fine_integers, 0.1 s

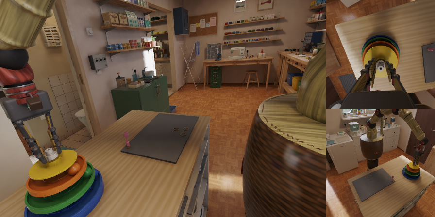R 698 297 195, 0 0 -100, -5 -100 0, 30. Base. Camera 174 428 458, 53 -76 -37, -84 -54 -10
69755,29701,19493,-31401,835,-9,2981,0,0,0

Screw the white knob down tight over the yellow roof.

69569,29581,19386,-30300,8331,9,2095,17,-8,1
